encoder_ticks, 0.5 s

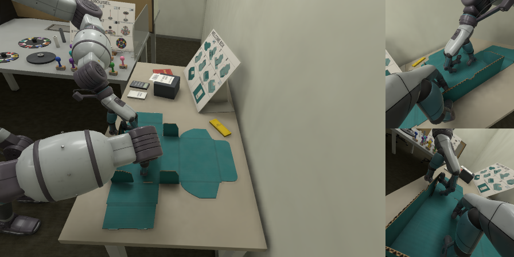R joints 73 32 -50 71 87 -73 -66, 783 -157 757, 0 1 -100, 5 100 1, 32, tips 24 21 137, 24 93 139, 9 54 93. L joints 85 33 -89 107 27 -63 84, 677 -53 772, -2 -21 -98, -99 11 0, 12, tips 22 -41 134, 23 -91 147, 8 -56 89. Torso joints 462. Base. Camera 871 -649 1384, 9 74 -67, 99 -2 11
2875,2416,1474,2852,3041,1221,1293,32,24,21,137,24,93,139,9,54,93,3015,2420,1036,3262,2354,1335,3006,12,22,-41,134,23,-91,147,8,-56,89,462,0,0,2048

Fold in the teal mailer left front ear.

2871,2413,1469,2846,3036,1224,1289,34,25,21,138,23,97,140,9,53,92,3014,2415,1038,3261,2350,1330,3009,0,26,-59,127,24,-82,145,8,-57,83,462,0,0,2048
